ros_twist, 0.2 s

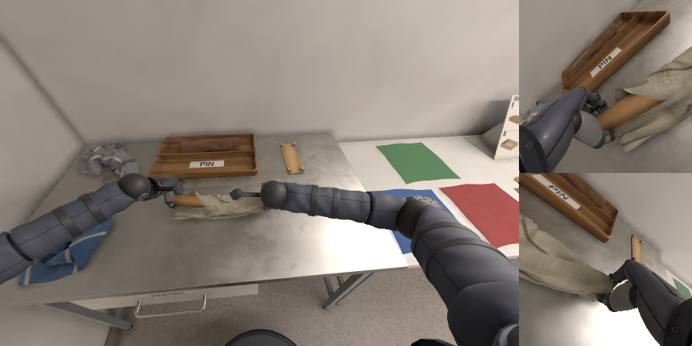R 538 -74 891, 0 0 -100, 99 -14 0, 0, tips 17 38 125, 21 52 126, 8 48 126, -13 47 122, -28 49 109. L 589 245 897, 0 0 -100, -99 13 0, 36, tips 16 -20 125, 21 -71 125, 4 -71 125, -13 -70 122, -28 -66 109. Base. Head -6 46. Camera 131 -8 1481, 69 -7 -72, -10 -100 0

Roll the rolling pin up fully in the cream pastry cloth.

right_twist: {linear: {x: -0.003, y: -0.052, z: 0.003}, angular: {x: 0.00, y: 0.00, z: 0.00}}
right_gripper: {position: 0.001}
right_thumb: {thumb_x: 0.000, thumb_y: 0.000, thumb_z: 0.000}
right_index: {index_x: 0.000, index_y: 0.000, index_z: 0.000}
right_middle: {middle_x: 0.000, middle_y: 0.000, middle_z: 0.000}
right_ring: {ring_x: 0.000, ring_y: 0.000, ring_z: 0.000}
right_little: {little_x: 0.000, little_y: 0.000, little_z: 0.000}
left_twist: {linear: {x: 0.002, y: 0.010, z: 0.001}, angular: {x: 0.00, y: 0.00, z: 0.00}}
left_gripper: {position: 0.021}
left_thumb: {thumb_x: 0.000, thumb_y: 0.000, thumb_z: 0.000}
left_index: {index_x: 0.000, index_y: 0.000, index_z: 0.000}
left_middle: {middle_x: 0.000, middle_y: 0.000, middle_z: 0.000}
left_ring: {ring_x: 0.000, ring_y: 0.000, ring_z: 0.000}
left_little: {little_x: 0.000, little_y: 0.000, little_z: 0.000}
cmd_vel: {linear: {x: 0.000, y: 0.000}, angular: {z: 0.00}}
head: {pan: 0.00, tilt: 0.00}
